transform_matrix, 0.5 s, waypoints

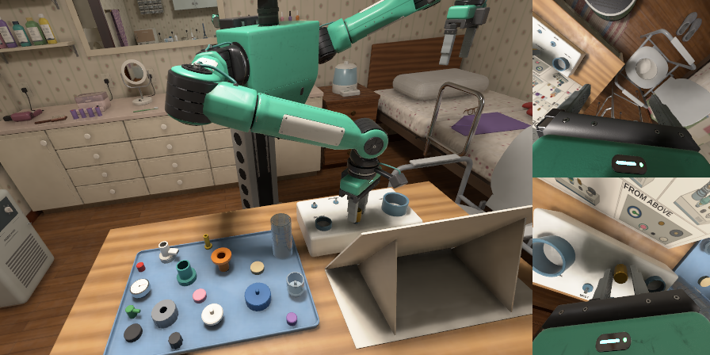R 615 -199 107, 0 0 -100, 11 -99 0, 33. L 597 213 414, 0 0 -100, 0 100 0, 110. Base. Camera 927 -697 579, -69 49 -53, 62 78 -8
right matrix: 0.994 0.109 -0.003 0.615 0.109 -0.994 -0.001 -0.199 -0.003 0.001 -1.000 0.107; gripper: 0.033
left matrix: -1.000 0.000 -0.002 0.597 0.000 1.000 0.000 0.213 0.002 0.000 -1.000 0.414; gripper: 0.110
base: 0.000 0.000 0.000

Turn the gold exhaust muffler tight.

right matrix: 0.267 0.964 -0.007 0.615 0.964 -0.267 0.004 -0.198 0.002 -0.007 -1.000 0.107
left matrix: -1.000 0.000 0.000 0.597 0.000 1.000 0.000 0.213 0.000 0.000 -1.000 0.414
